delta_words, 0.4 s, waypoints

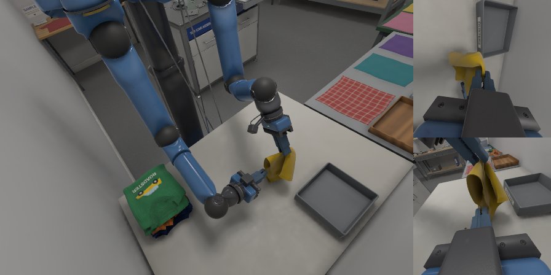R 96 684 344, 74 32 59, 62 0 -78, 3. L 172 601 385, 28 83 -49, 35 -56 -75, 8. Base. Camera 796, -13 78 61, 99 16 0

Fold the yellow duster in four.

R left 2 down 18 tipaway 1 tipright 1 close 3 L right 0 close 3 B500500500
